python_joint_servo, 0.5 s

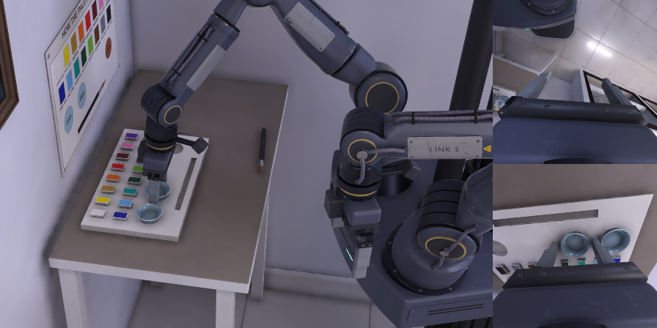R joints 11 46 11 92 -44 45 48, 528 -231 34, 7 -3 -100, 35 94 0, 67. L joints -28 -17 -12 123 -23 80 22, 261 241 270, 0 0 -100, 0 100 0, 110. Torso joints 530. Base. Camera 643 1154 1209, -17 -76 -62, -98 20 3
right.servo_j([0.187, 0.808, 0.195, 1.608, -0.760, 0.788, 0.844])
right.gripper.move(0.067)
left.servo_j([-0.490, -0.291, -0.217, 2.155, -0.405, 1.390, 0.383])
left.gripper.move(0.110)
torso.move(0.530)
base.move(0.000, 0.000, 0.000)

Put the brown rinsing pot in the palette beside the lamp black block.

right.servo_j([0.299, 0.678, 0.240, 1.594, -0.672, 0.895, 0.657])
right.gripper.move(0.053)
